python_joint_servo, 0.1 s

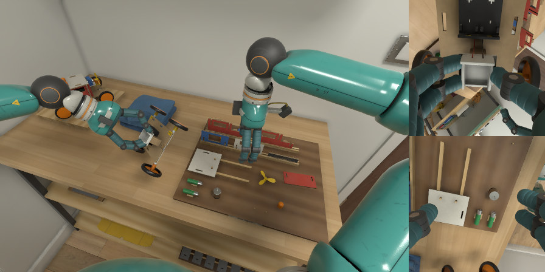R joints 150 79 -96 111 -60 92 60, 450 -199 212, 1 1 -100, -100 0 -1, 80, tips 0 -49 145, 12 48 147, -12 48 147. L joints 125 86 -82 118 -54 45 2, 491 80 187, 16 -71 -69, 60 -49 64, 25, tips 0 21 145, 12 -21 146, -12 -21 146. Torso joints 356. Base. Camera 63 -92 621, 71 0 -71, 3 -100 3
right.servo_j([2.623, 1.383, -1.683, 1.933, -1.047, 1.600, 1.051])
right.gripper.move(0.080)
right.move_thumb(0.000, -0.049, 0.145)
right.move_index(0.012, 0.048, 0.147)
right.move_middle(-0.012, 0.048, 0.147)
left.servo_j([2.180, 1.503, -1.439, 2.056, -0.946, 0.786, 0.028])
left.gripper.move(0.025)
left.move_thumb(0.000, 0.021, 0.145)
left.move_index(0.012, -0.021, 0.146)
left.move_middle(-0.012, -0.021, 0.146)
torso.move(0.356)
base.move(0.000, 0.000, 0.000)

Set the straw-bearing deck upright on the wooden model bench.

right.servo_j([2.624, 1.384, -1.682, 1.933, -1.047, 1.601, 1.051])
left.servo_j([2.332, 1.410, -1.516, 2.024, -1.076, 0.925, 0.347])
left.gripper.move(0.010)
left.move_thumb(0.000, -0.003, 0.134)
left.move_index(0.012, -0.001, 0.139)
left.move_middle(-0.012, 0.000, 0.138)
